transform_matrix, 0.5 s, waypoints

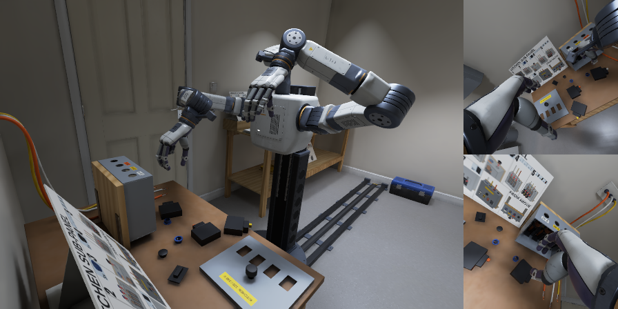R 649 13 209, 0 0 -100, 100 -7 0, 42, tips 15 18 124, 24 75 125, 6 76 125, -10 40 66, -22 39 60. L 492 231 393, 0 0 -100, -100 0 0, 96, tips 15 12 123, 21 -106 124, 4 -106 125, -13 -107 122, -28 -104 102. Base. Camera 1026 665 497, -67 -68 -32, -72 69 4
right matrix: 0.072 0.997 -0.002 0.649 0.997 -0.072 -0.001 0.013 -0.001 -0.002 -1.000 0.209; gripper: 0.042; thumb: 0.015 0.018 0.124; index: 0.024 0.075 0.125; middle: 0.006 0.076 0.125; ring: -0.010 0.040 0.066; little: -0.022 0.039 0.060
left matrix: 0.000 -1.000 0.000 0.492 -1.000 0.000 0.000 0.231 0.000 0.000 -1.000 0.393; gripper: 0.096; thumb: 0.015 0.012 0.123; index: 0.021 -0.106 0.124; middle: 0.004 -0.106 0.125; ring: -0.013 -0.107 0.122; little: -0.028 -0.104 0.102
base: 0.000 0.000 0.000

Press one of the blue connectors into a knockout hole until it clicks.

right matrix: 0.248 0.969 -0.001 0.684 0.969 -0.248 -0.004 0.021 -0.004 0.000 -1.000 0.068
